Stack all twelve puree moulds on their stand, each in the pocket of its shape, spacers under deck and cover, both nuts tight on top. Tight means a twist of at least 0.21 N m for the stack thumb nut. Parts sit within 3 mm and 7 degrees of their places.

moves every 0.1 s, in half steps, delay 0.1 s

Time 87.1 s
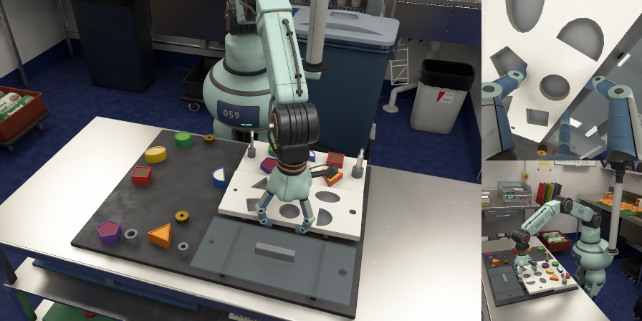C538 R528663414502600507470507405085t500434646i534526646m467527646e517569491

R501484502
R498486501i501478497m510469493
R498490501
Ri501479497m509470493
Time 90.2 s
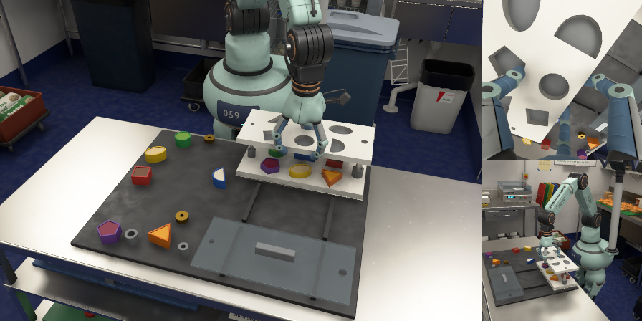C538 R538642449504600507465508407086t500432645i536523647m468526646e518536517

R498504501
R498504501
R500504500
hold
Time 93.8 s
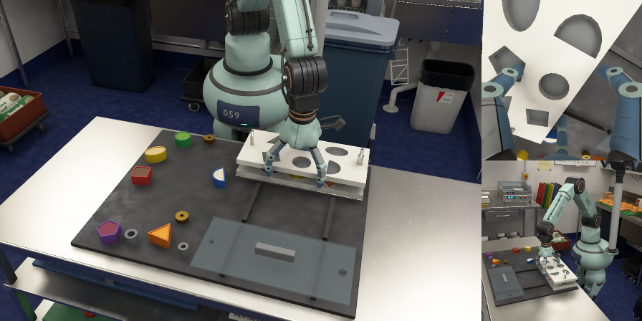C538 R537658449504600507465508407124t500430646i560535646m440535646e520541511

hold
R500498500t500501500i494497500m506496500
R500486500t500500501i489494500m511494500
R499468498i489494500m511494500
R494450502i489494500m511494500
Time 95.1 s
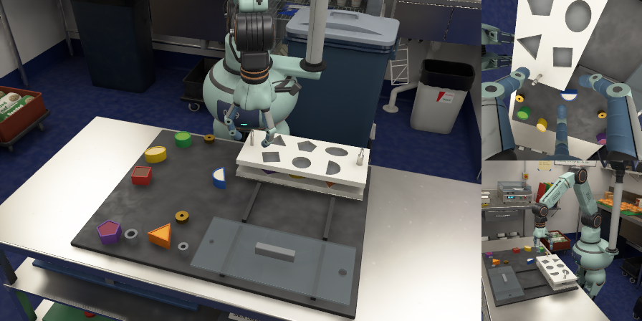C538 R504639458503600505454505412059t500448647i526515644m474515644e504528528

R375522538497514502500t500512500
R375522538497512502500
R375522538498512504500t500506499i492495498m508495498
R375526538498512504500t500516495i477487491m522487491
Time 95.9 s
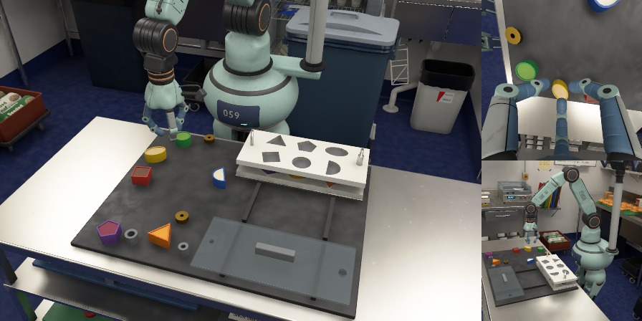C538 R452651474501600500438501422044t500467646i525514645m475514645e484531529

R468540507498502501500
R488526504
R497514502
R500506500
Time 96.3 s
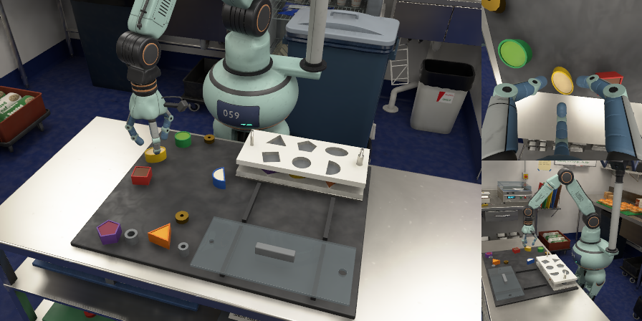C538 R446658476501600500436500423055t500465647i530518647m469518647e480534527

hold
hold
hold
R500516500
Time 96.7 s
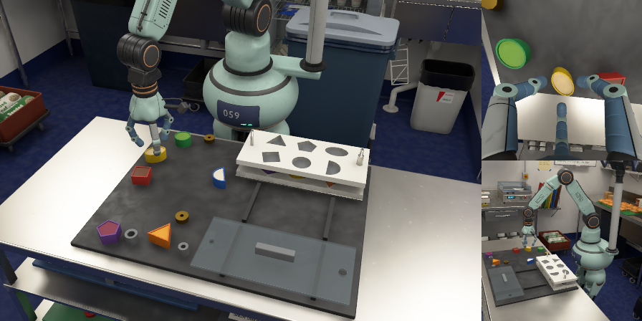C538 R446659476500600500436500423055t500465647i530518647m469518647e480534527

R498530501
R498528501
R500516500
R501508502
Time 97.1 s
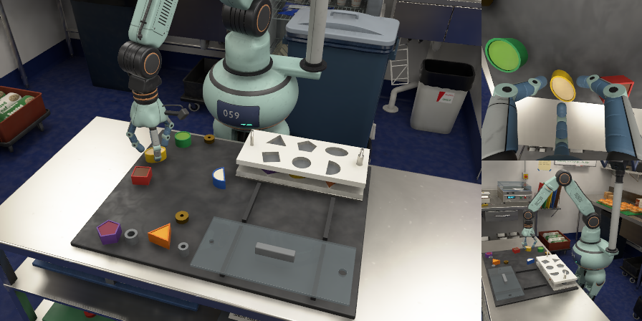C538 R445664476500600500436500423055t500465647i530518647m469518647e478536524

R500502500501498502500
R500500500
R502500499500500500500
hold
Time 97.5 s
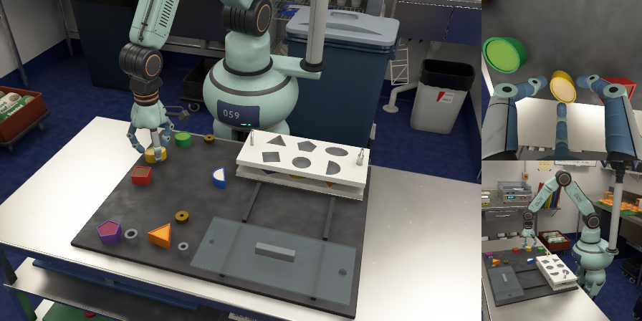C538 R446664476500600500437500422055t500465647i530518647m469518647e478537524

R500500500t500505500i495497500m505497500
hold
Rt500505500i495497500m505497500
Rt500505500i495497500m505497500
Rt500505500i495497500m505497500
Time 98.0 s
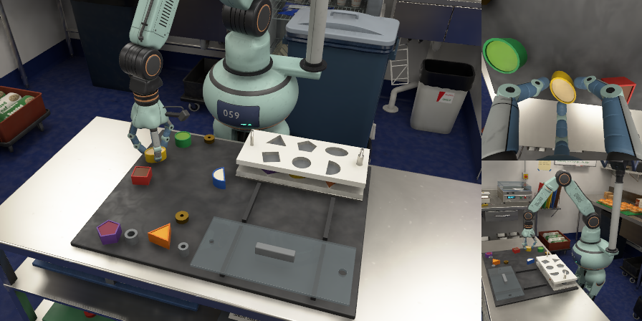C538 R446664476500600500437500422044t500470646i526515647m474515647e478537524

Rt500505500i495497500m505497500
Rt500502499i496498498m504498498
Rt500506498i491495496m509495496
Rt500510496i486492493m514492494
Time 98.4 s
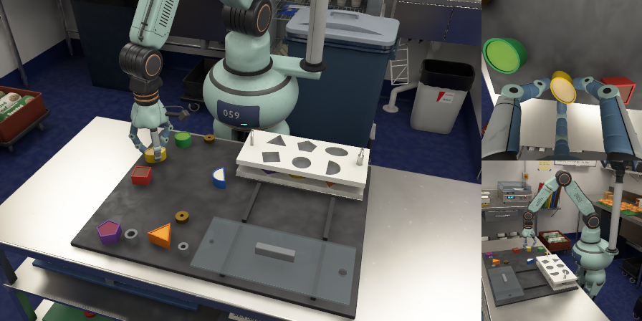C538 R446664476500600500437500422039t500472647i524514647m476513647e478536524

Rt500511496i485491493m514492494
R500496500m514493494
R503478500
R507454500
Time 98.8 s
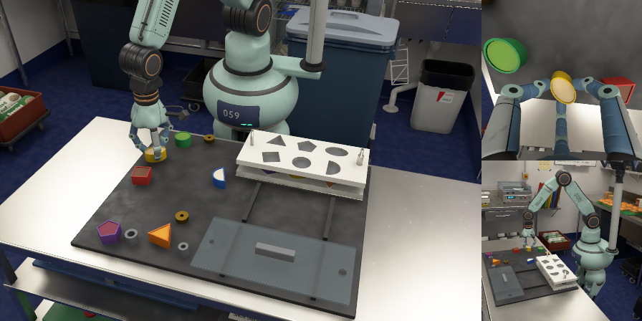C538 R446663476500600500437500422037t500473646i523513646m477512646e479536525

R520428497500504500500m513494495
R539412495500510500500
R571410493500514500500
R597424491500518500500
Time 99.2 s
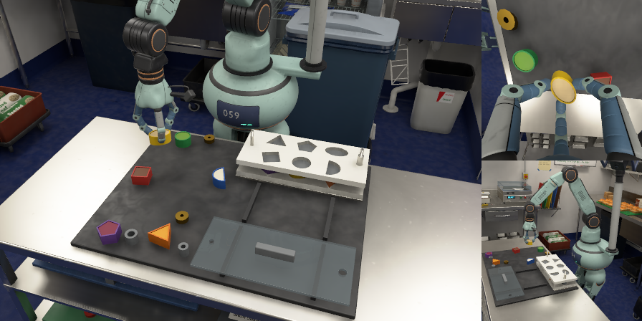C538 R458643475499600500431499428035t500474646i524515647m479509645e488527534

R617444488502520499500i486489494m511499496
R626464486502520499500m510501497
R633480486500520497500
R633486486499520498500i486487493m509503498
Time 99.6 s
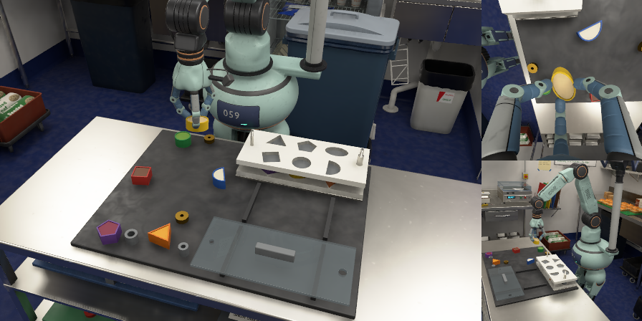C538 R481636473500600500422500438034t500475646i525515647m481509645e500522540

R633488486499522498500
R633490486500522497500
R633490486500520497500
R633490483499520498500
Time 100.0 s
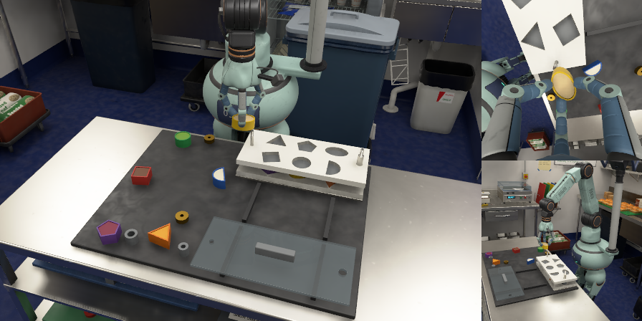C538 R514633469500600500412500452034t500475646i526515647m482510645e508521541

R635490485499520498500i484487493m507503498
R633492486500520497500
R635498485500522497500
R633510483500522497500
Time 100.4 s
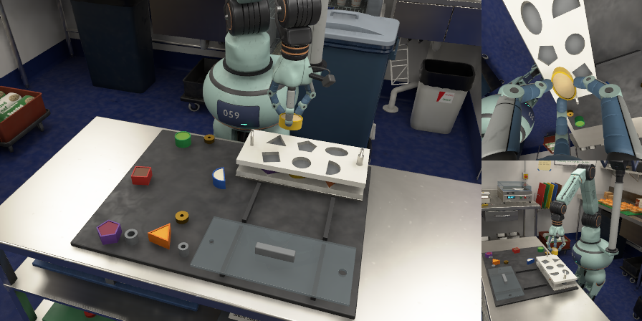C538 R539631466500600500406500465034t500475646i526514647m482510645e517523537

R623532486500520497500
R605554489499516498500t501508497i484486492m506503499
R572566492499512498500
R541568494t501508497m505504499
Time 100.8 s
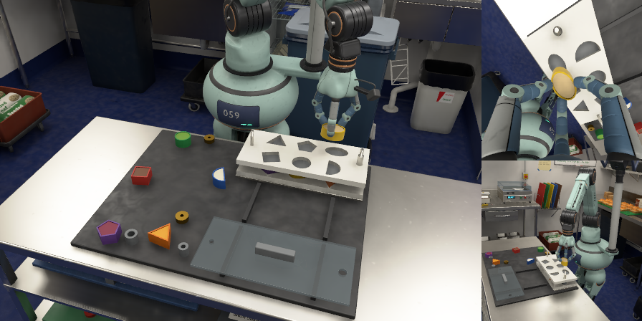C538 R563643464500600500403500477034t500475646i527514647m483511645e528530528

R516550498
R504530499499502498500
R500514500t501506498i485488493m503503500
R500506500t501504498i487490494m501502500
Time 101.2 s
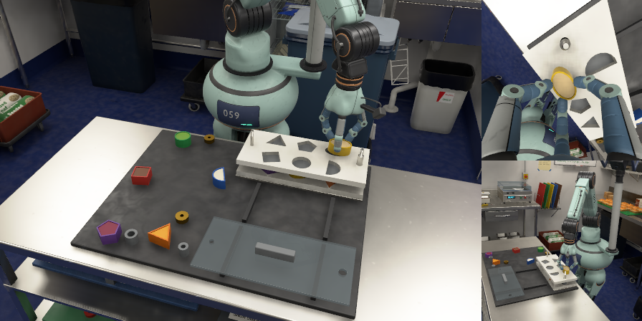C538 R564649464501600499402501478035t500475646i527514647m482512645e530533524

Rt501504498
Rt501505498
Ri485489493
hold
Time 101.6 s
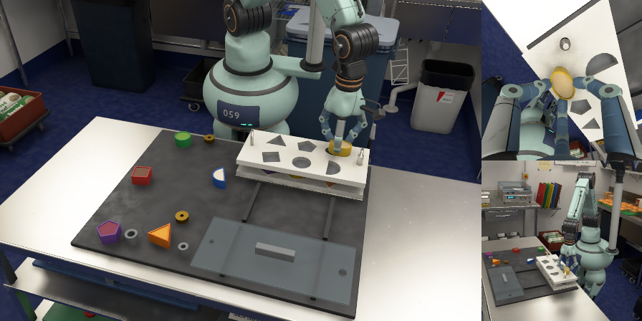C538 R564649464501600499402501478036t500474646i525514647m481513646e530533524

hold
R494498505499488498500i488490494
R490496507499480498500
R493498508499486498500
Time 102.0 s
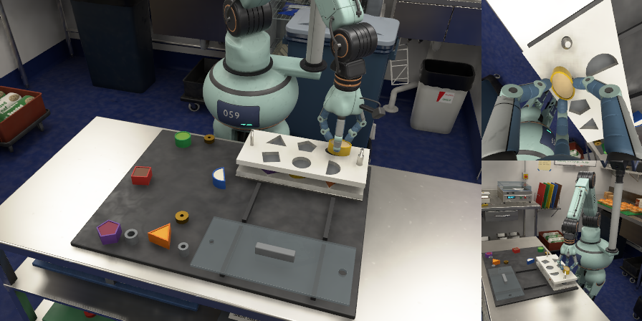C538 R563648465502600499404501471036t500473646i525514646m481513646e529532525

R497500502500494500500
R500502500
R500504500
R500508500
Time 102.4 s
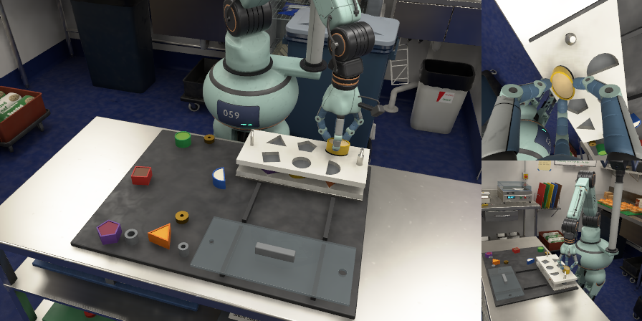C538 R562649465502600499405501468036t500473646i525514646m481513646e529532525

R500510500
R500512500
R500512500
R500508500m502500500
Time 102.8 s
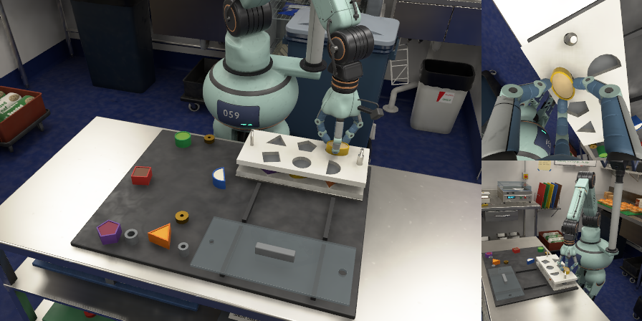C538 R563651465502600499405501468036t500473646i525514646m481513646e530533524

hold
hold
R500500500500502500500t500505498i491492496m502500499
R500500500500504500500t500502500i497497499m501500500
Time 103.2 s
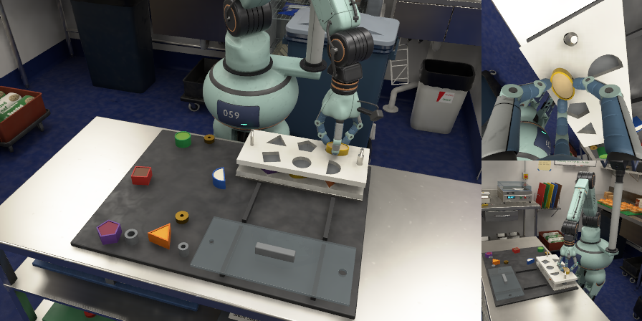C538 R562652465502600499405501469037t500473646i524514646m480513646e530533524

R500498500500504500500t500499500i501501500m499501500
R500494500500504500500t500497500i503502500m497502500
R500486500500504500500t500495500i504502500m495503500
R496476498500504500500t500493500i505503500m492504500
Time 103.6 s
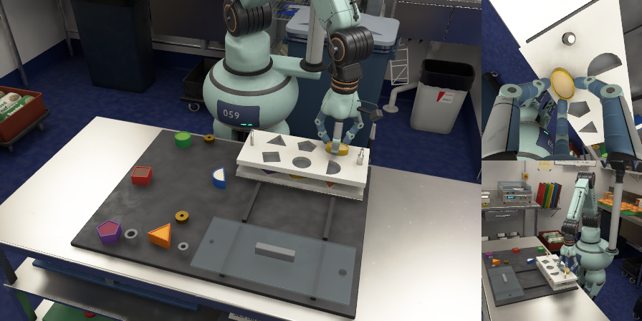C538 R562649465502600499404501472045t500469646i528516647m477515646e529532525

R480470487t500495500i503501500m493503500
R458470475500502500500t500498500
R431480457500504500500m497501500
R409494444500506500500
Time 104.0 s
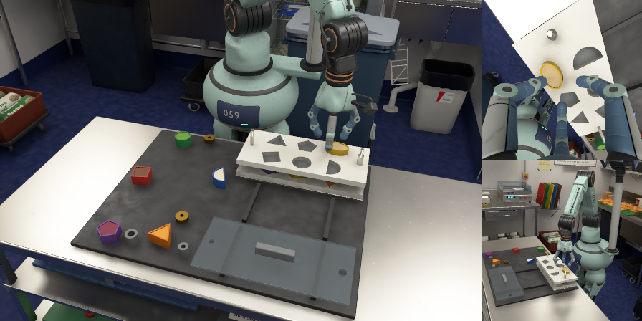C538 R553644459502600499403501474053t500466646i530517647m471517646e525531525

R397506435498506501500
R392510432498508501500
R389514431500508503500
R389516431500508503500
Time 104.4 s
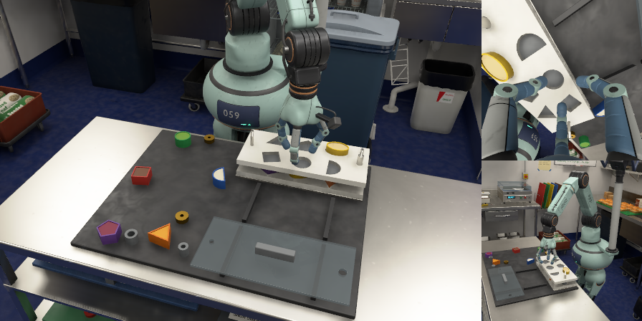C538 R530646445501600499402501479053t500466646i530517647m470517646e516535517

R392516432498508501500
R390516433498508501500
R390516433498506501500
R389516431500506503500
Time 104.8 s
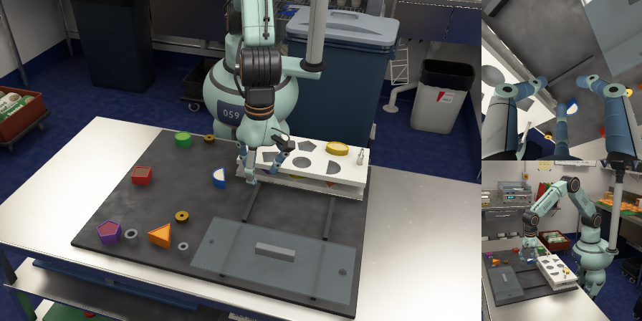C538 R506649431501600498401501485053t500466646i530517647m470517646e506544507

R391516430500508503500
R392516432498508501500
R392518432498508501500
R393518433497508502500
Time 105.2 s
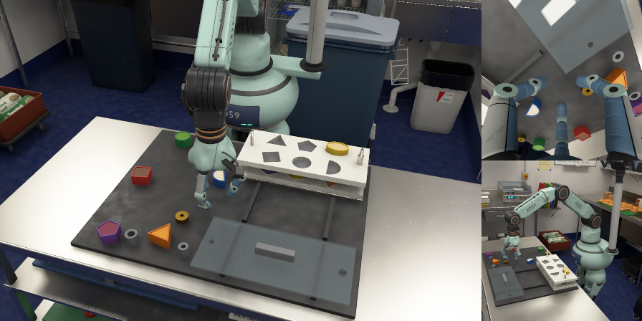C538 R482653416501600499400500491053t500466646i530517647m470517646e496559497

R402520439497506502500
R417520448498506501500
R439518461
R459516473
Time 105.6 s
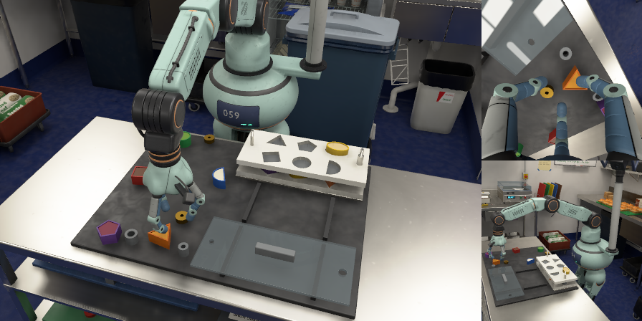C538 R464657405500600498400500495053t500466646i530517647m470517646e486580489

R478510484
R491508492
R496504495
hold
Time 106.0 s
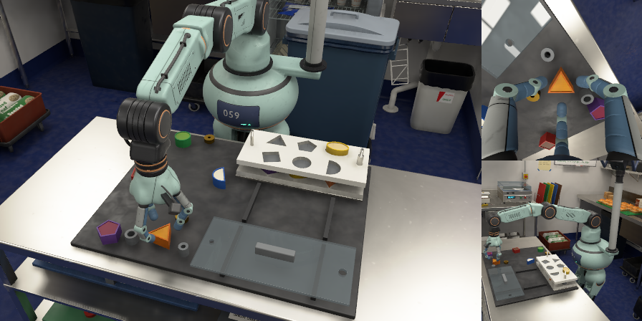C538 R460659403500600498400500495053t500466646i530517647m470517646e485588487

hold
hold
R501514502t500504500i496498500m504498500
R501528504503500500500
R500526503t500504500i496498500m504498500
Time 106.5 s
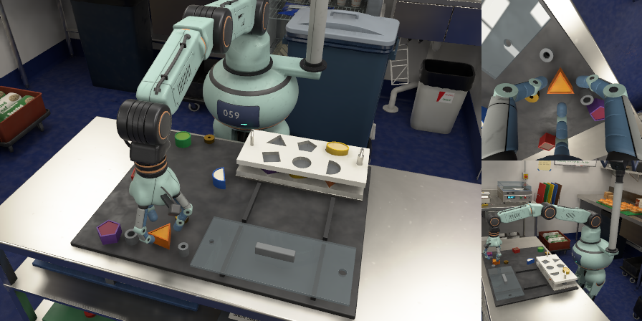C538 R460661403500600498400499495050t500468646i529516647m472517646e485589487

R500518500500500500500i497499499m502498499
Rt500506499i492496498m507496498
Rt500502499i497498499m502498499
Rt500505498i493496498m507496498
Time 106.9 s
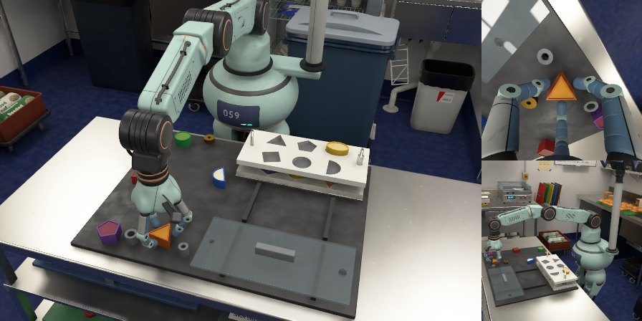C538 R460664403499600498400499495038t500473646i523513645m477513645e485589487

Rt500498501i503502501m497502501
Rt500502502i498499502m501500502
Rt500501502m501500502
Rt500504500i497498501
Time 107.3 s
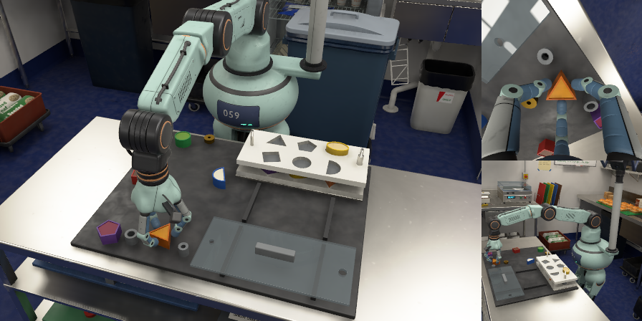C538 R460664403499600498400499495034t500475647i521512647m478513647e485589487

Rt500506500i495497500m504497500
Rt500506500i495497500m504497500
Rt500505500i495497500m504497500
Rt500502499i496498498m503498499
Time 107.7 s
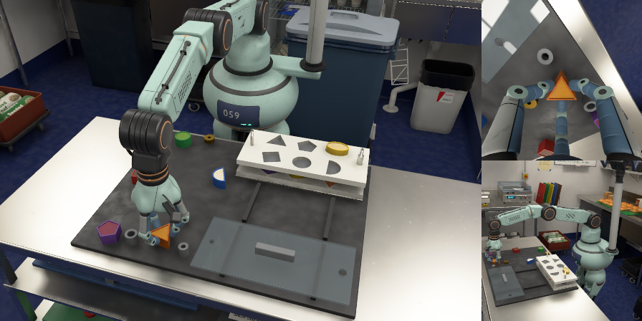C538 R460664403499600498400499495027t500479648i518511648m481511647e485589487

Rt500506497i491495495m508495496
R500502500t500511495i486492492m513493493
Rt500512494i486491492m514492492
R500496500m513493493
R504478505t500511495
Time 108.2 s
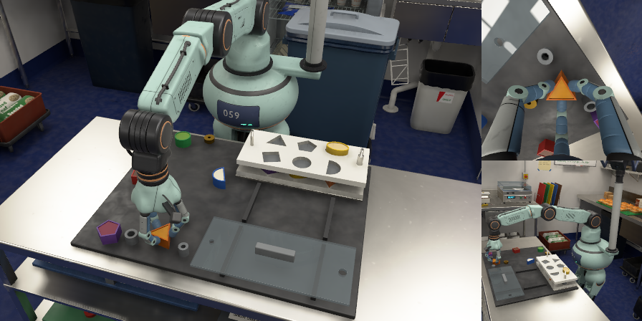C538 R460664403499600498400499495025t500480646i517510647m482510646e485589487

R510456510
R526440528500498500500
R545434549500496500500
R565438571500496500500
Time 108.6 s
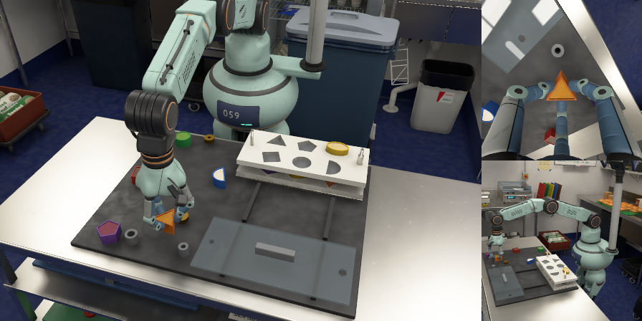C538 R468651411499600498400499493025t500480646i517510647m482511646e488571492

R580448587502494499500
R585464594502494499500
R588472594502494499500
R589478596502494499500
